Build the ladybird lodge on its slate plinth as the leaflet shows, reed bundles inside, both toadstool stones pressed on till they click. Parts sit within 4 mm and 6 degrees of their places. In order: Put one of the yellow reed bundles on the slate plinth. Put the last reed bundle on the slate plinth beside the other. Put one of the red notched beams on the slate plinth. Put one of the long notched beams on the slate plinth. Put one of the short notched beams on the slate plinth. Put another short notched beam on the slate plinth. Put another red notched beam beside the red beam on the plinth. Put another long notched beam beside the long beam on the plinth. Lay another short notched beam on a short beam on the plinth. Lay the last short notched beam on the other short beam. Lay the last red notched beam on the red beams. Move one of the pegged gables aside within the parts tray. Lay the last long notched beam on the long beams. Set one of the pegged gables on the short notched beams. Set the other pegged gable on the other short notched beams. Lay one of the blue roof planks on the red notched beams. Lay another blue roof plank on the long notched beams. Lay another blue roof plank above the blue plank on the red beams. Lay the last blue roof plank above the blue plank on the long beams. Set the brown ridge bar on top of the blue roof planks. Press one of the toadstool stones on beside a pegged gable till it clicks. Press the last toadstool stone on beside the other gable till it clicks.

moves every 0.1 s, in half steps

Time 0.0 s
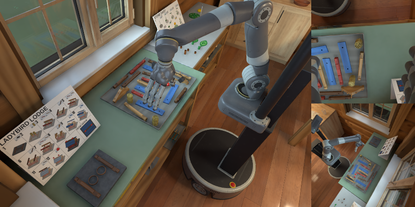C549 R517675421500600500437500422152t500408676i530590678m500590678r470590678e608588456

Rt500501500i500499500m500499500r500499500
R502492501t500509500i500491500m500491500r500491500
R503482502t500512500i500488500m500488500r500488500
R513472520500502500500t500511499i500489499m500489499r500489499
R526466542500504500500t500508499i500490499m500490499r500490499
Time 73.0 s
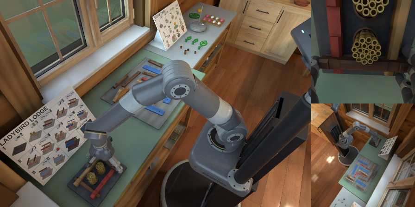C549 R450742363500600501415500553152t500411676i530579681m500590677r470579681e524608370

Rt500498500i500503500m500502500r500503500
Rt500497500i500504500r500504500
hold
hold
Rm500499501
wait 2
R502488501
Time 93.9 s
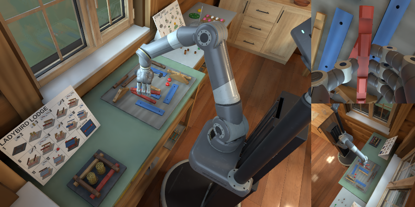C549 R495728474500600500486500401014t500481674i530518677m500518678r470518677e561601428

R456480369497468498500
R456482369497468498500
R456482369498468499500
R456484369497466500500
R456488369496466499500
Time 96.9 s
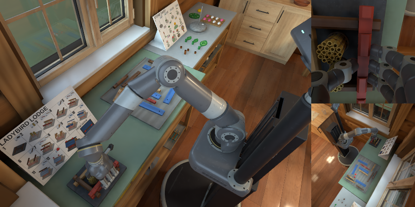C549 R451738341505600497585494447014t500481674i530518677m500518678r470518677e517616390

R502512501
R502506501
R500502500
hold
hold
Rt500517493i500490496m500489496r500490496
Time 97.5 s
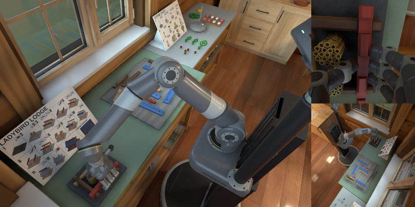C549 R451739341505600497585494447014t500481674i530518677m500518678r470518677e517616390

Rt500506498i500496499m500496499r500497499
Rt500499500i500501500m500501500r500501500
Rt500498500i500502500m500502500r500502500
Rt500498500i500502500m500502500r500502500
hold
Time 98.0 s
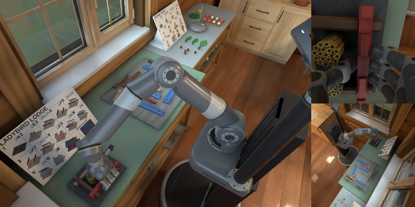C549 R451739341505600497585494447019t500478675i530520678m500520678r470520677e517616390

hold
hold
R502488501
R502472501
R500452500
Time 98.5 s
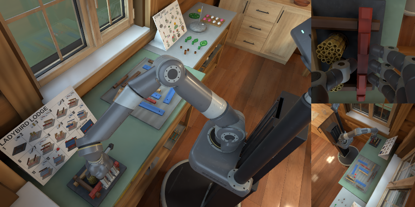C549 R452735341505600497585494447020t500477675i530520678m500520678r470521677e518615390

R499438502i500501500m500501500
R504440511500502500500t500499500i500502500m500502500r500501500
R510450527500508500500t500498501
R516464555501526498500r500502500
R524472581502544497500
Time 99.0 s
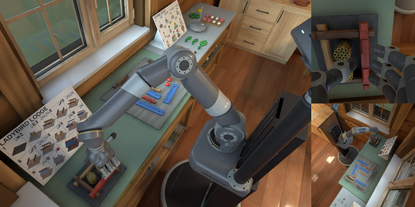C549 R454722350504600497576494436023t500476675i530522678m500522678r470522678e526607392

R531482596504558498500
R530488600504564498500
R527494593502566497500
R527496590502566497500
R528498586504566498500
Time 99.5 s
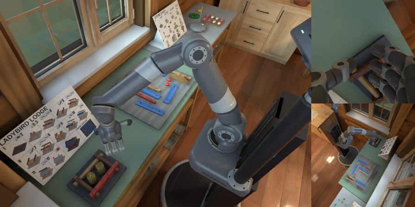C549 R462719376504600497525496403023t500476676i530522678m500522678r470523678e539598398

R526498582504566498500
R523500580504566498500
R521500578504566498500
R523502575503564500500
R525502574503564500500
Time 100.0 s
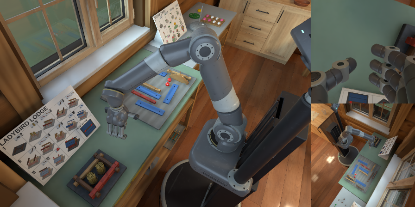C549 R468720398503600497463499407023t500476676i530522678m500522678r470523678e547594399

R523502575504566498500
R520502573504566498500
R520504570503564500500
R521504571503564500500
R521504571503564500500
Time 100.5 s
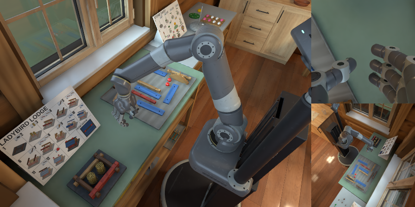C549 R474720418502600498415501447023t500476676i530522678m500522678r470523678e550593401

R520504570503566500500
R521506568501566498500
R523506570501564498500
R521506571503564500500
R521506571503566500500
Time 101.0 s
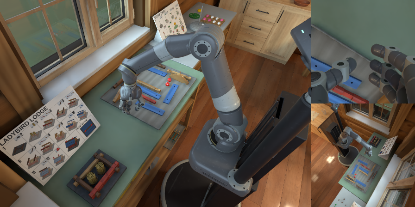C549 R479722435502600498400502501023t500476676i530522678m500522678r470523678e550594404

R523506570503566500500
R521506571503564500500
R521506571503564500500
R523508572502566501500
R522510574502566501500
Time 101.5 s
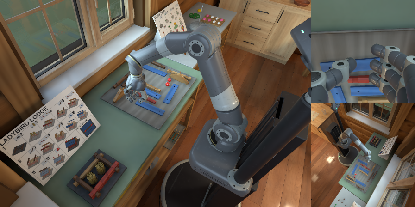C549 R485724457501600499425502566023t500476676i530522678m500522678r470523678e548596408

R523510575503564500500
R522510577503564500500
R523510580502564501500
R524512581502566501500
R526514585502566501500
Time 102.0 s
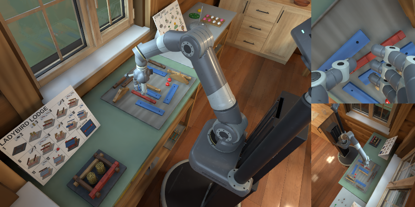C549 R491727477501600499472501596023t500476676i530522678m500522678r470523678e544602416

R526514585502564501500
R528516589502564501500
R529520594502564501500
R529524597502562501500
R527526590503554500500
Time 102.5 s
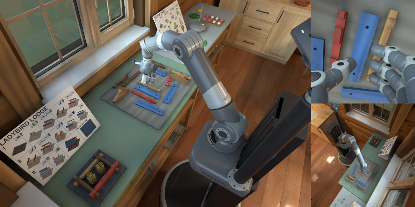C549 R499733504500600499538501593023t500476676i530522678m500522678r470523678e539613427

R522528577503544500500
R514526548502526501500
R508520526502510501500
R503510510
hold
